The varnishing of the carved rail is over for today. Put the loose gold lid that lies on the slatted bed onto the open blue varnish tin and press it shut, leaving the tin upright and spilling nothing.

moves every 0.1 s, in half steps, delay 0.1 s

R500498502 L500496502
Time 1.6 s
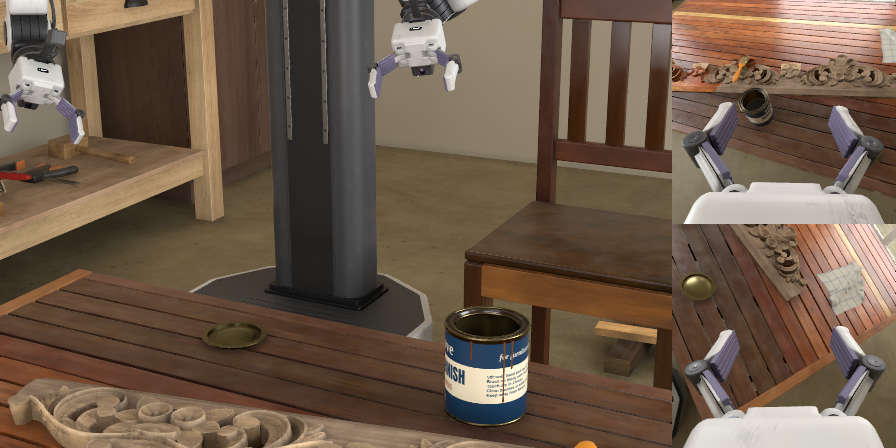C518 R386599671526560425422467447096e379488722 L525579643484544412404512524096e599511695

L494500504501508490500
L484506505501522474500
L472516507504536458500
L460522506507546448500
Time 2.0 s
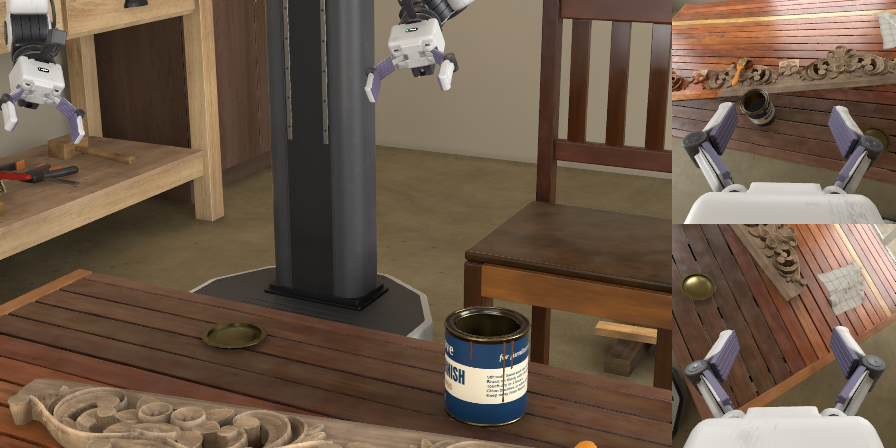C518 R386599671526560425422467447096e379488722 L523580644480547414409523533096e597508692

L452526507507550446500
L448528507505552446500
L447530509503552446500
L445530509503554446500
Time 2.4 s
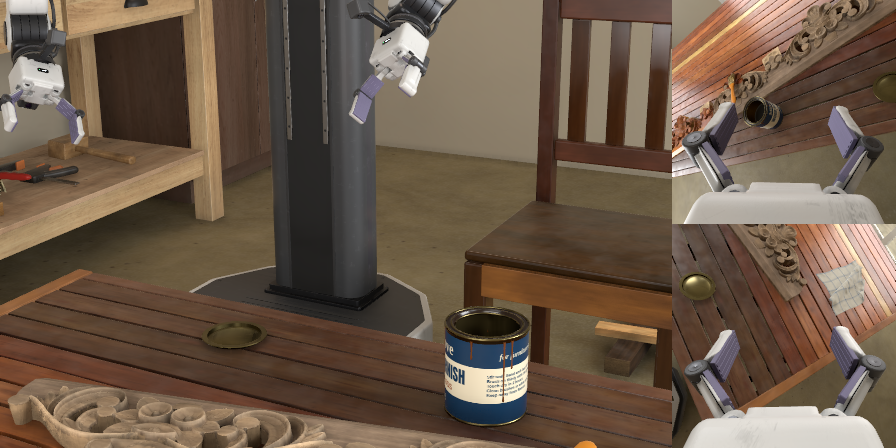C518 R386599670526560425422467447096e379488722 L513586645471559424441552562096e579494675

L445530509501554450500
L443530509501556450500
L443532509499556450500
L441534509497556450500
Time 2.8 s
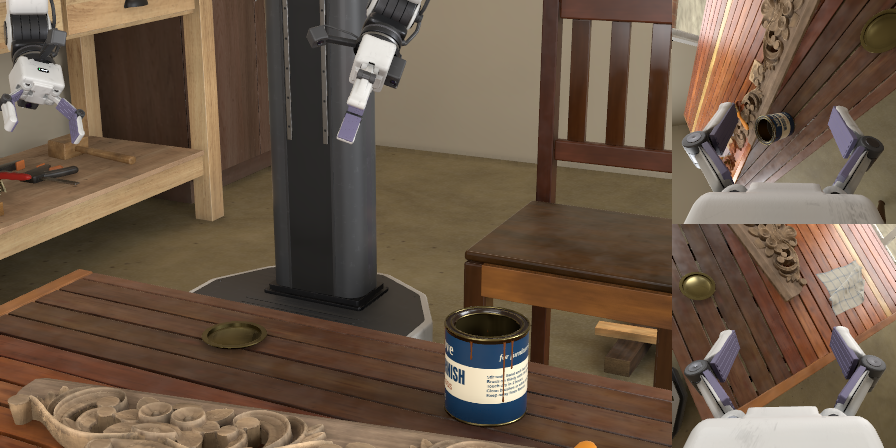C518 R386599671526560425422467447096e379488722 L502593646467570436492565576096e552485661

L441536509495558452500
L441534509494558454500
L439536509492560456500
L437540509492560456500
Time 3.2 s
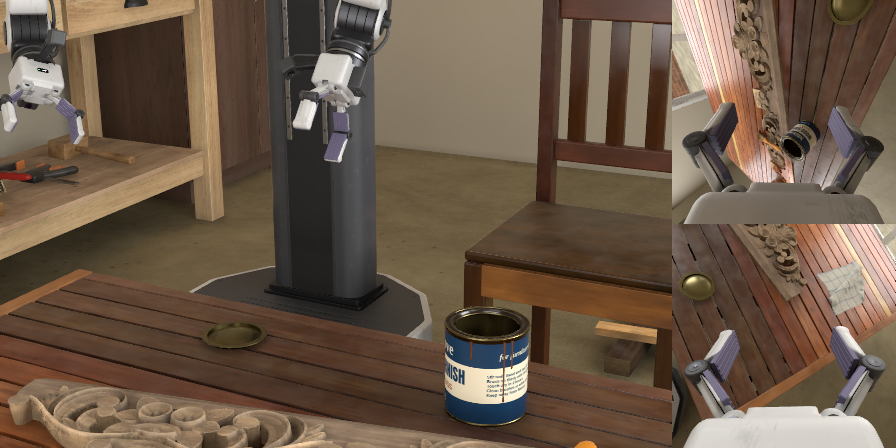C518 R386599671526560425422467447096e379488722 L490601648469578446544562565096e521483657

L435544509490560455500
L433546508490560457500
L434550506490560457500
L436554505488560459500
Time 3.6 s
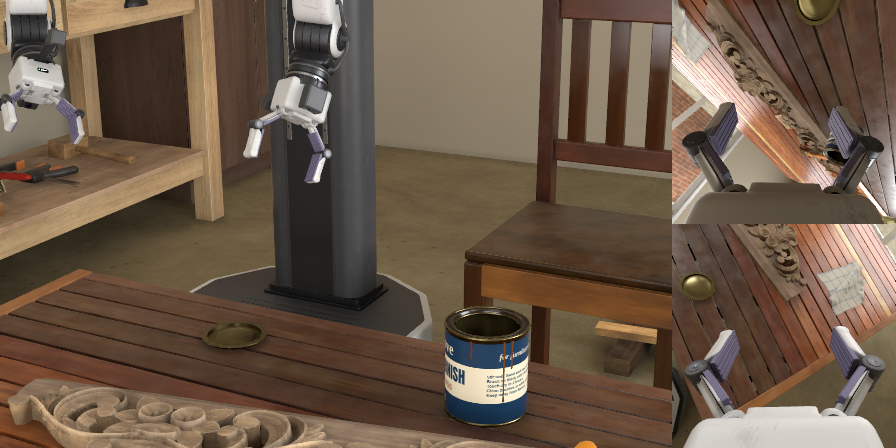C518 R386599671526560425422467447096e379488722 L476611649473584453584545532096e493487660

L436558505490562459500
L438564503490562459500
L446564499492558462500
L458562498496550466500
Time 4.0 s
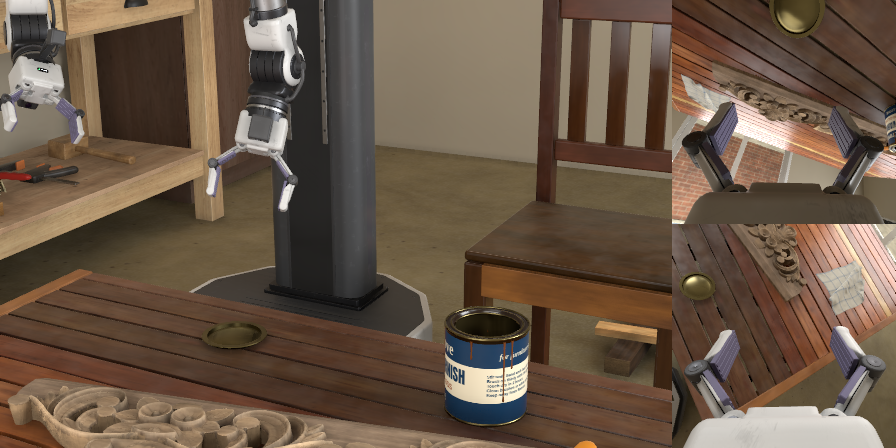C518 R386599671526560425422467447096e379488722 L463624649479588458598518488096e473496667

L474550497497540474500
L488538497499528482500
L496522498501516490500
hold
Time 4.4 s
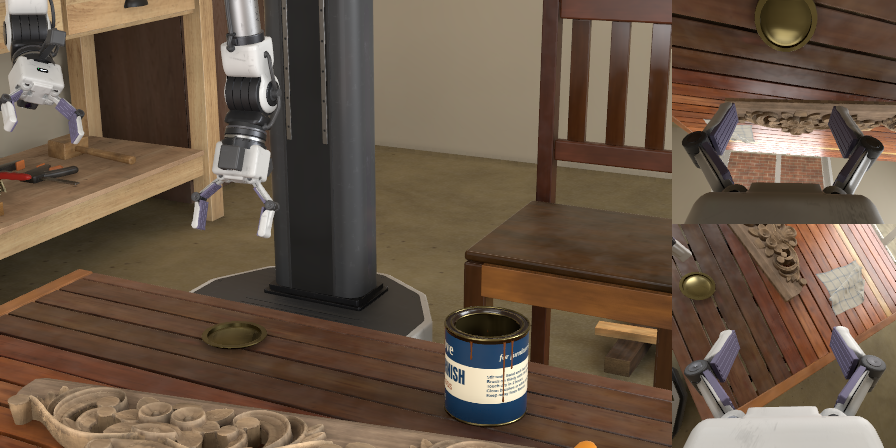C518 R386599671526560425422467447096e379488722 L458634648484591461593501463096e466505671

L500500500
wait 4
L502496502
hold
hold
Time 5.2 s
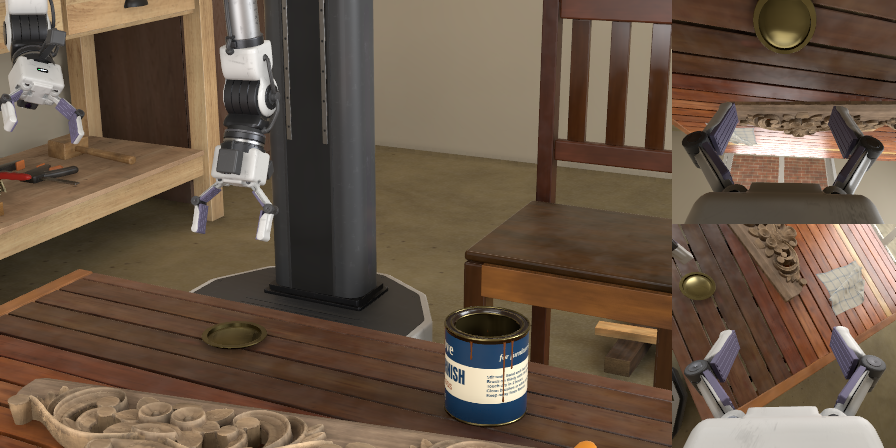C518 R386599671526560425422467447096e379488722 L458635648484591462593500462096e466506671

hold
R500500502
R500508502e498514500 L502506500e500512500
R502520502e498526500 L502520502e500526500
R502536502e498540500 L502536502e500540500
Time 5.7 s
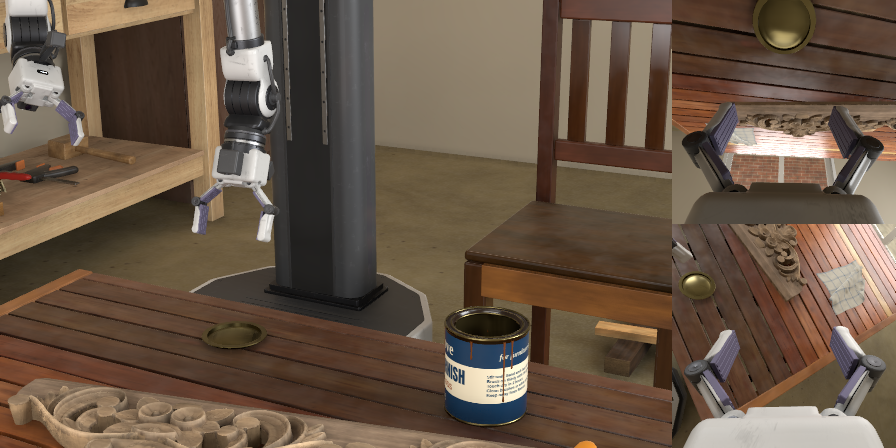C518 R386600671526560425422467447096e379489722 L458636648484591462593500462096e466507671

R500546500e496552498 L500548500e500552500
R500552502e496558498 L500552500e502556500
R500546502e498550500 L500544502e500550500
R502542502e498550500 L502542504e500548500
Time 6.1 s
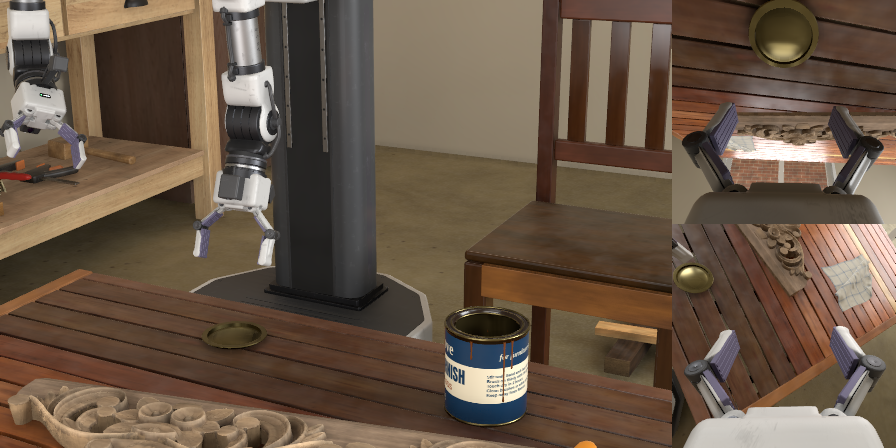C518 R386610671526560425422467447096e379498722 L458646648484591462593500462096e467516671

R502536502e500544500 L502538502e500544500
R502540502e498546500 L500540500e500546500
R500540502e498544500 L500540502e500544500
R500538502e498544500 L500540502e500544500
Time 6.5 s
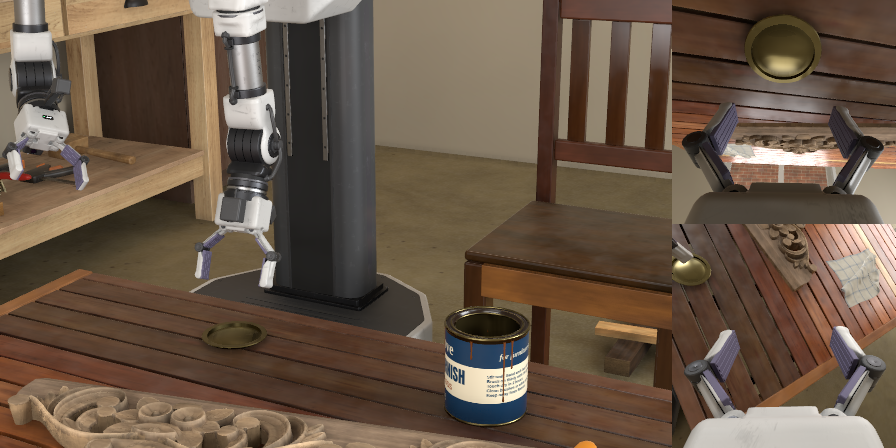C518 R386619671526560425422467447096e379507722 L458655648484591462593500462096e467525671

R500538502e498544500 L502538502e500544500
R500536502e500544500 L502536500e500542500
R500530502e500538502 L500530502e500536500
R502518500 L500518502
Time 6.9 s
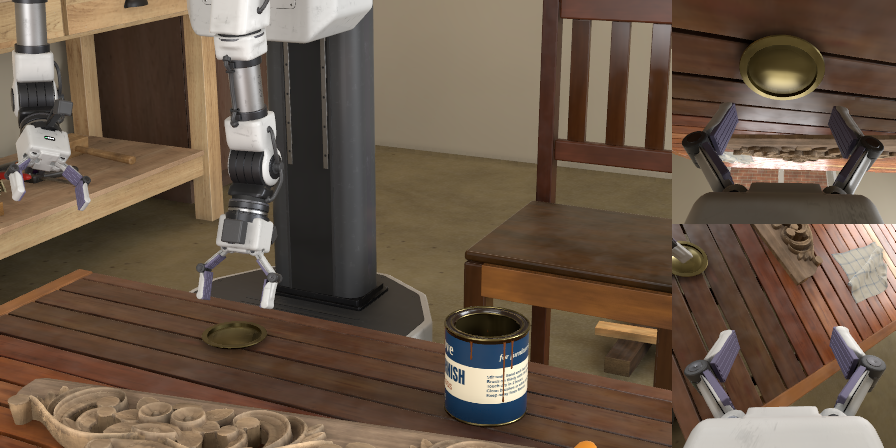C518 R386627671526560425422467447096e379516722 L458663648484591462593500462096e467534671

hold
hold
hold
R500500502
hold
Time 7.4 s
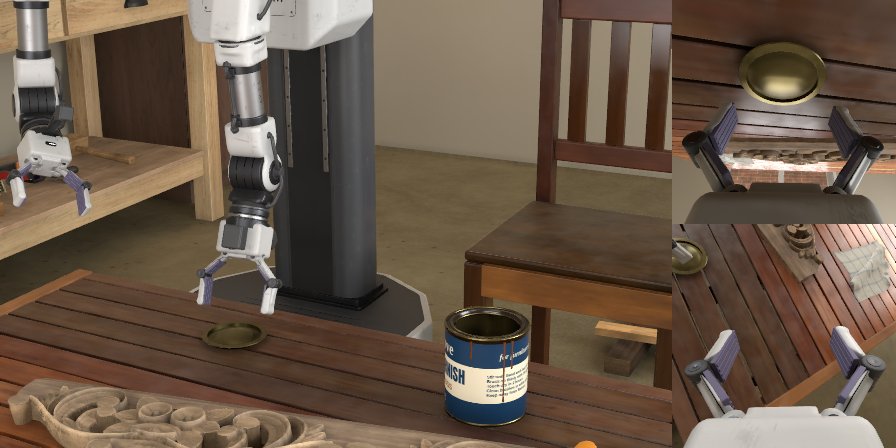C518 R386629671526560425422467447096e379518722 L458664648484591462593500462096e467536671

L500500498
L495502490
L489508479
L486520469
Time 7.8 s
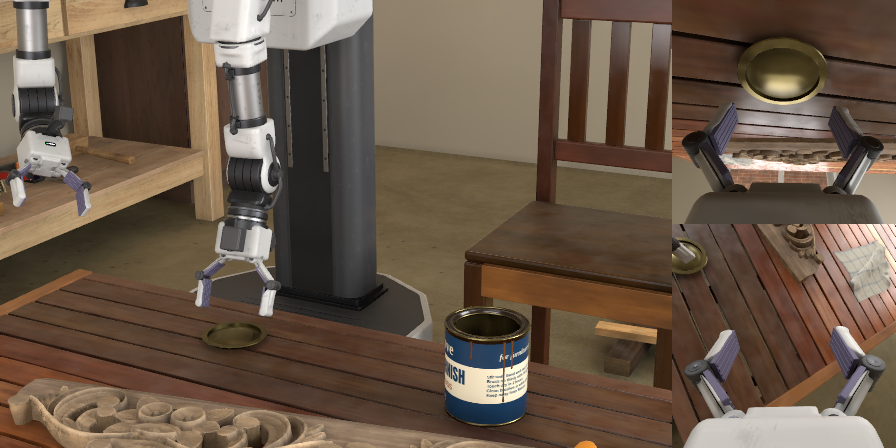C518 R386629671526560425422467447096e379518722 L457665647484591462593500462096e467537670

L484530467
L487536473
L493534486
L498524498
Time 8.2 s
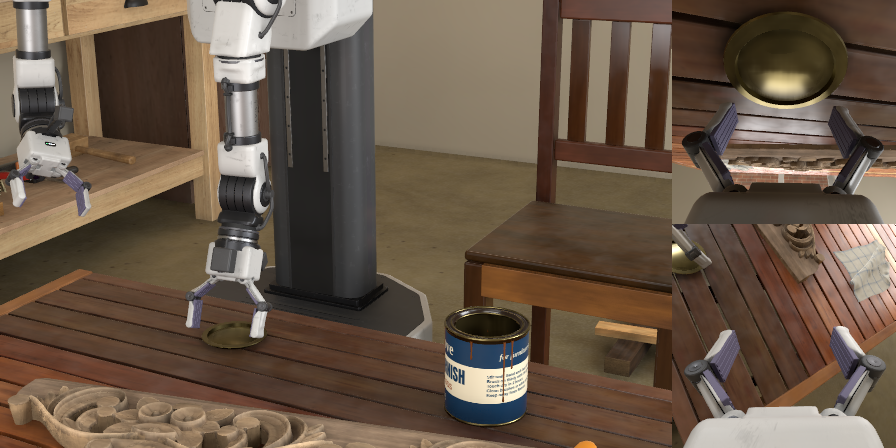C518 R386629671526560425422467447096e379518722 L454672640484591462593500462096e468543670

L502514504
L503506510
L505502512
L505498514
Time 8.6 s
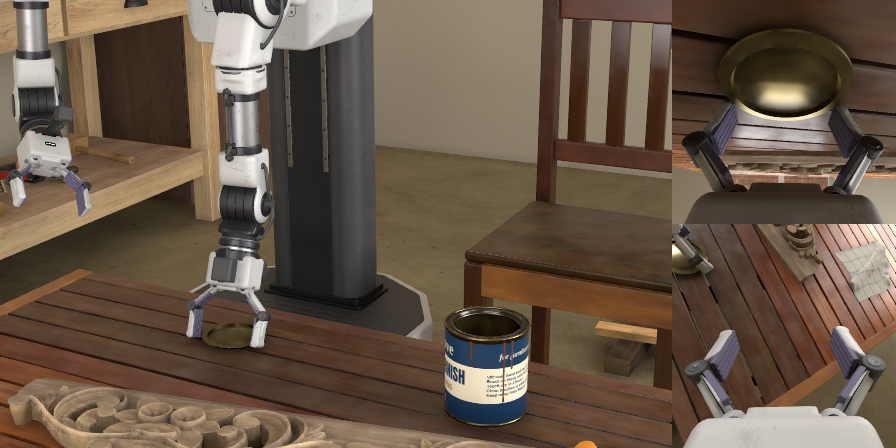C518 R386629671526560425422467447096e379518722 L454675641484591462593500462096e468547670

L505498512
R500498502 L504498508
hold
hold
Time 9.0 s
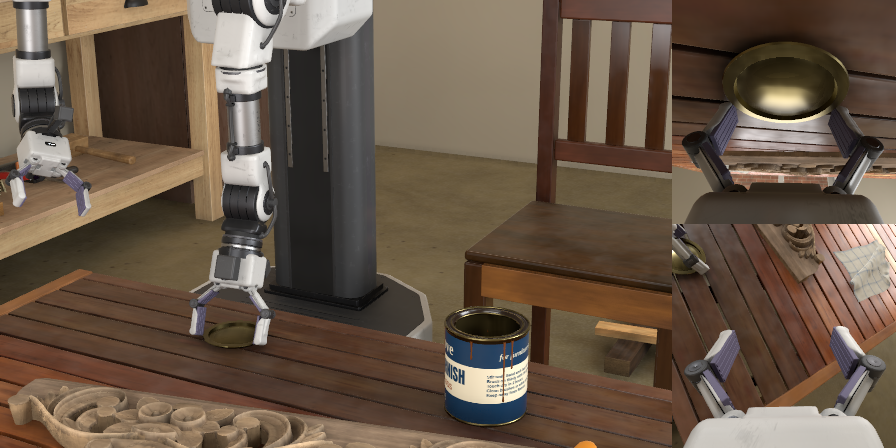C518 R386629671526560425422467447096e379518722 L455675643484591462593500462096e468547670

L500498502500502500492
hold
hold
hold
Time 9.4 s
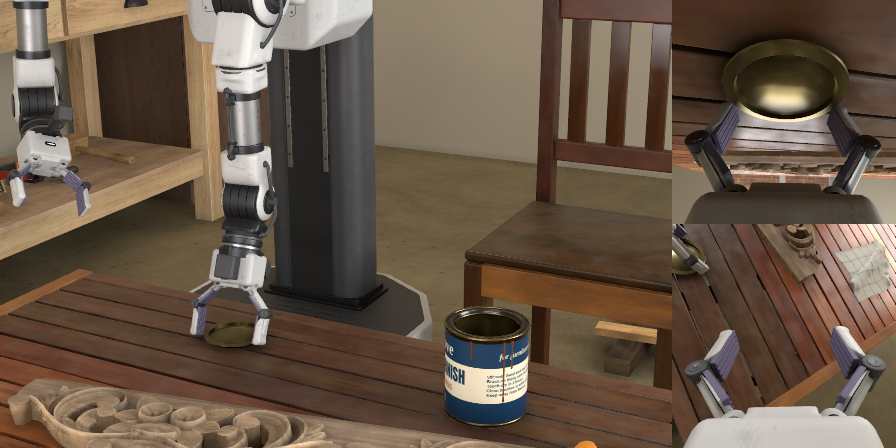C518 R386629671526560425422467447096e379518722 L455674643484591462592500461093e468546670

L502502502
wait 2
L500504496500500500510
L498504492
L496500494500510500500
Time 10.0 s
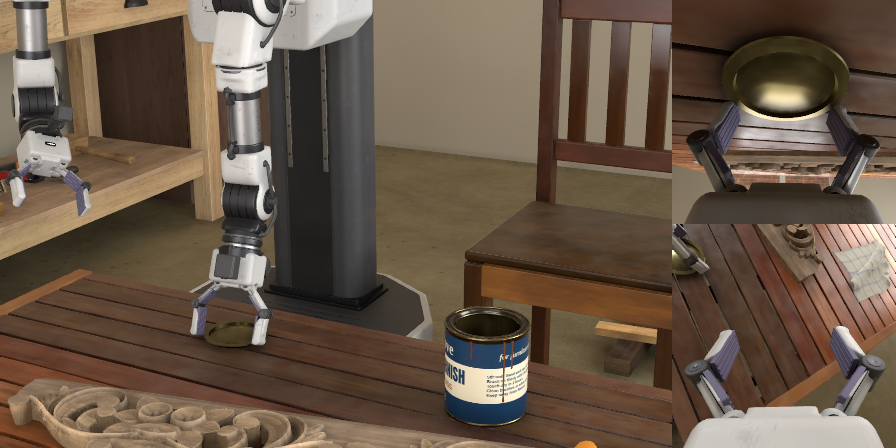C518 R386629671526560425422467447096e379518722 L455675643484591462592500461095e468547670

L494496500500520500500
L494498504498526500500
L494498506498526500500
L500498508500516500500
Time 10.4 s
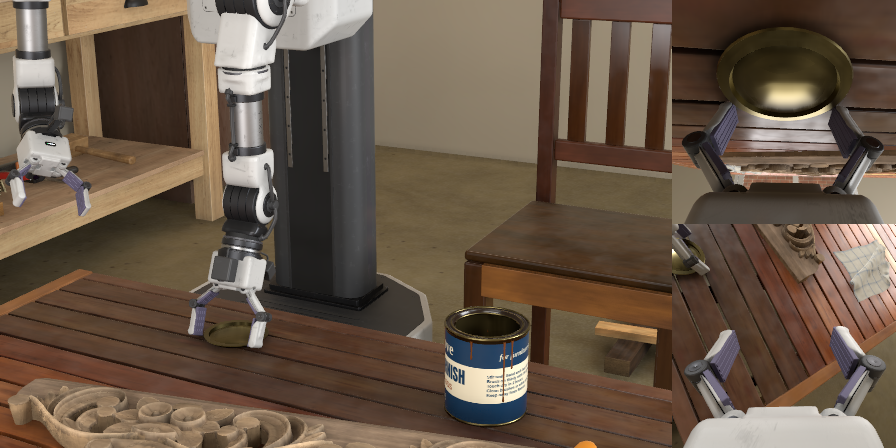C518 R386629671526560425422467447096e379518722 L454675642480591464587500451096e470547669

L504498508
L507498510
L507498512
hold
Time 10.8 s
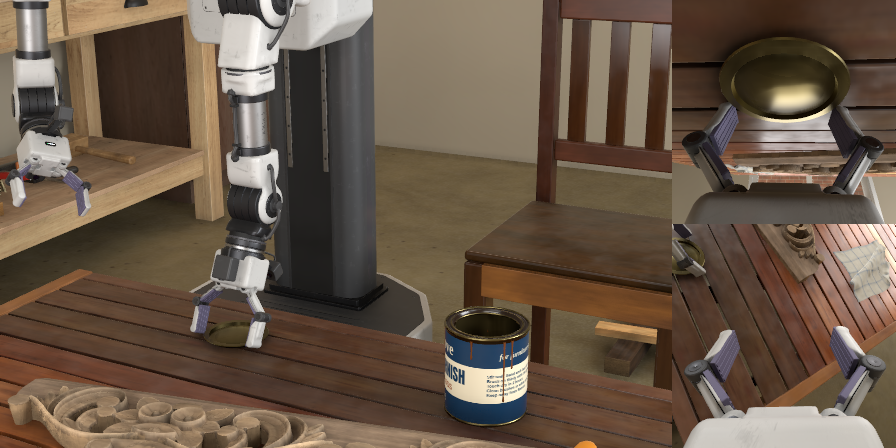C518 R386629671526560425422467447096e379518722 L454675644477591465583500445096e470547669

L502500504
hold
L500500502500502500490
L500498502500502500490
L500498502500500500490
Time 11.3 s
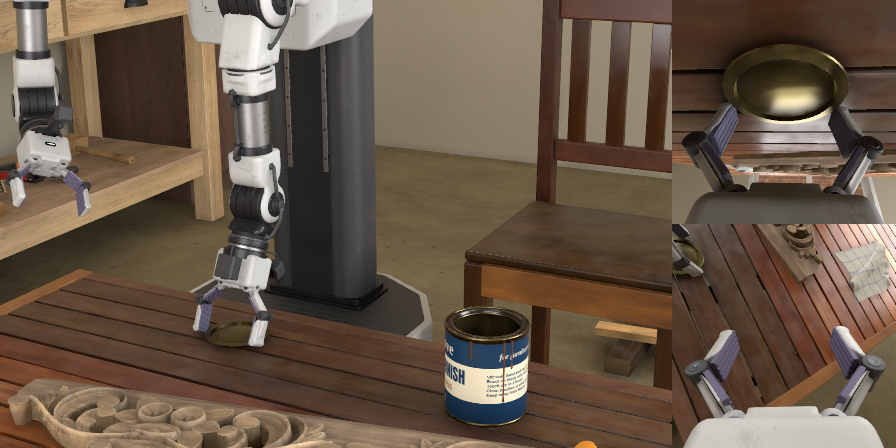C518 R386629671526560425422467447096e379518722 L455675645477591465583500444096e471547669

hold
hold
L500500500500500500504
hold
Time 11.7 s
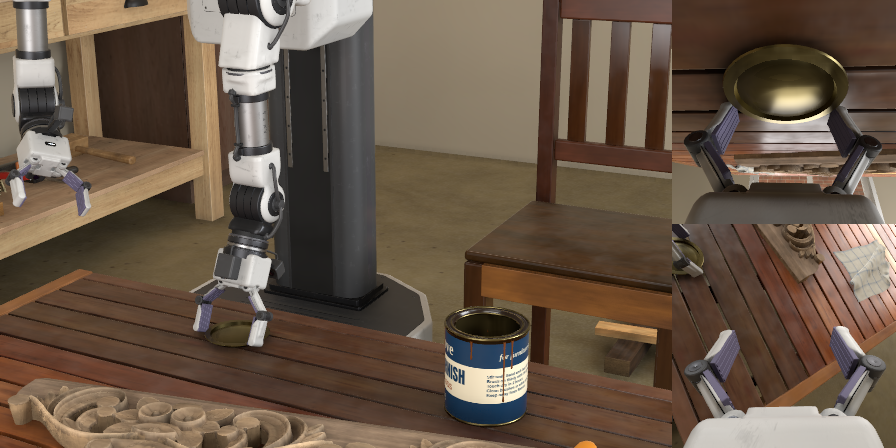C518 R386629671526560425422467447096e379518722 L455675645477591465583500444094e470547669

hold
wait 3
L502486502
L502468500
L506446498500498500500
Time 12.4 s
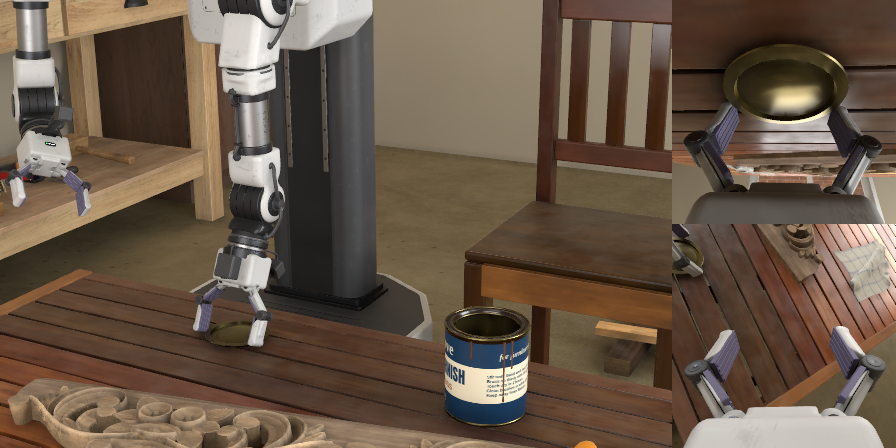C518 R386629671526560425422467447096e379518722 L455674645477591465583500444094e470546669

L512428493500496500500
L525412483500490500500
L537406474500486500500
L554408465500480500500
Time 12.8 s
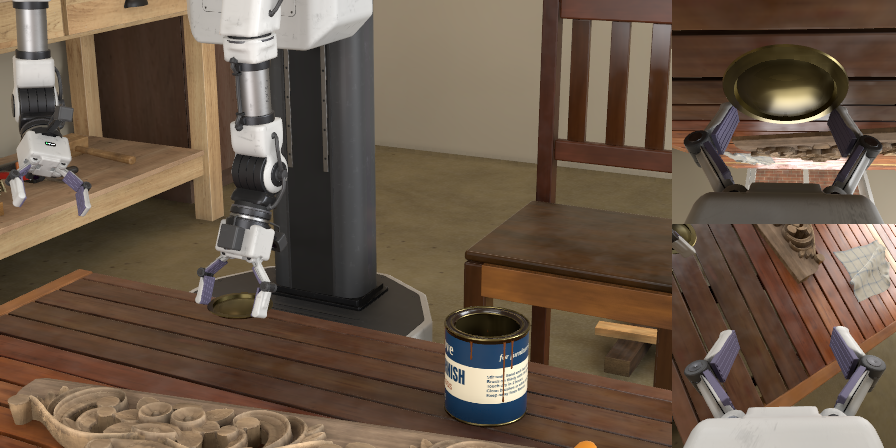C518 R386629671526560425422467447096e379518722 L457660643478591464585500447094e472532667

L566420457500474500500
L579434450500470500500
L587446447500468498500
L591458445500464498500
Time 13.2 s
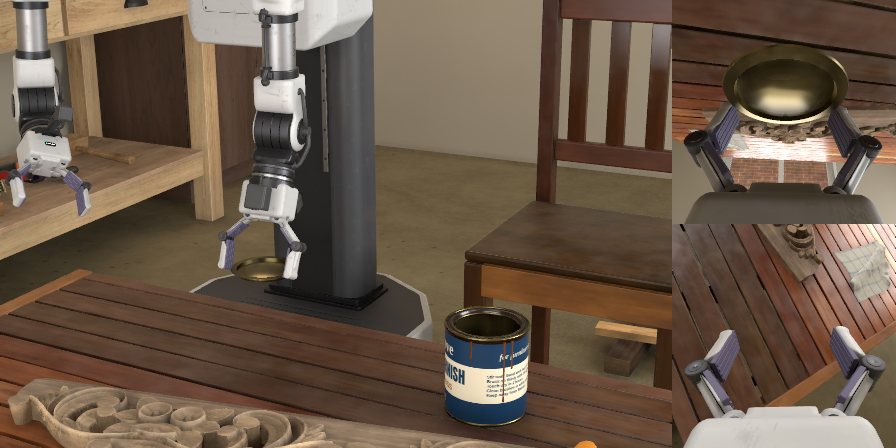C518 R386629671526560425422467447096e379518722 L470644634483591461593501462094e485516663

L593466441500462498500
L595474439500462498500
L595480439498464498500
L597488439498462498500
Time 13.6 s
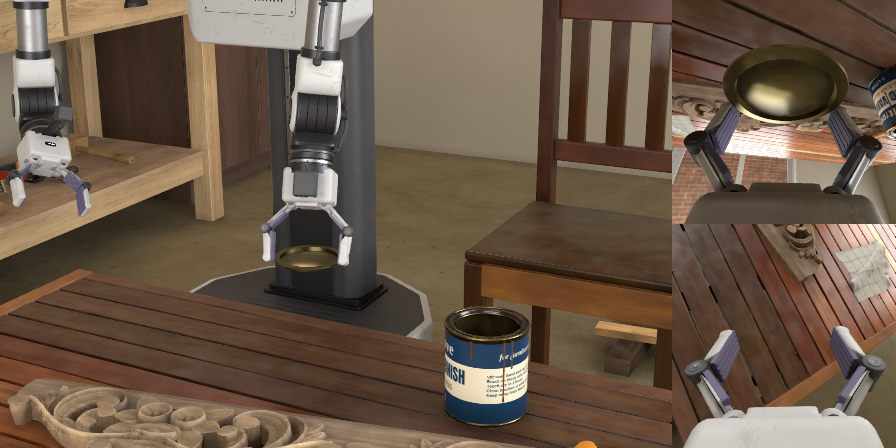C518 R386629671526560425422467447096e379518722 L489636622494591459599501487094e505510659

L597492439498462498500
L595496441500464498500
L591498443500464498500
L587502449498466498500
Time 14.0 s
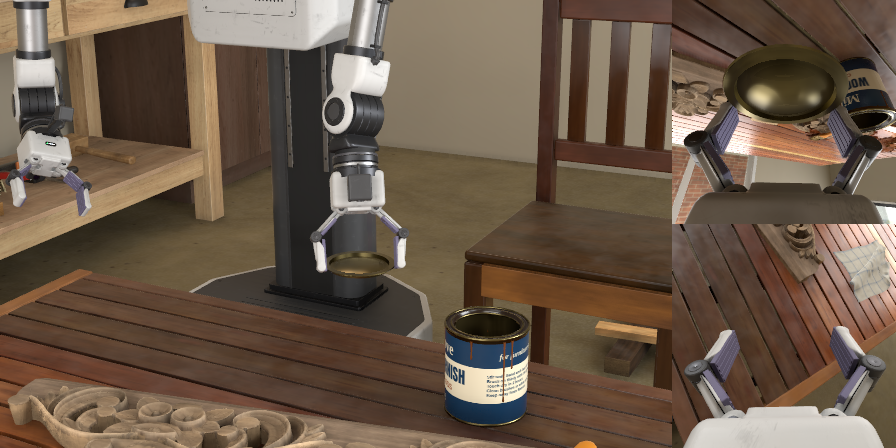C518 R386629671526560425422467447096e379518722 L509635609504591459599501512094e521512657

L581504450498468498500
L577504454498470498500
L572504456498472500500
L570506460498474500500
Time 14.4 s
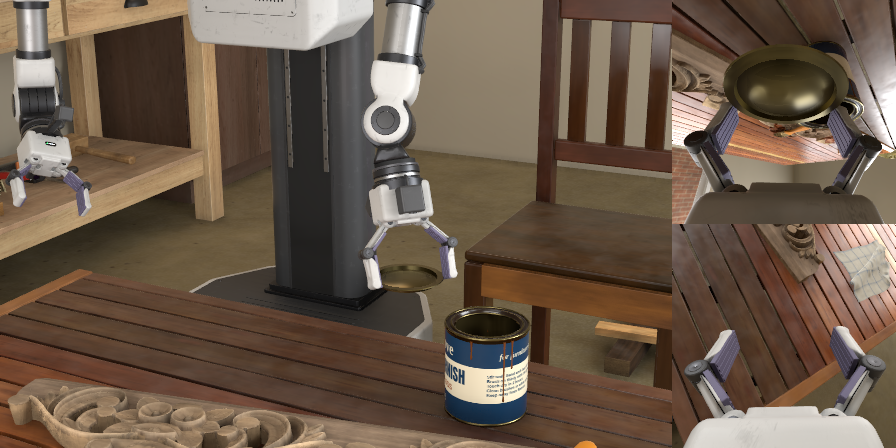C518 R386629671526560425422467447096e379518722 L525636598514591461594500534094e529517656

L566506459498476498500
L564506461500476498500
L562506461500476498500
L556506465498478500500
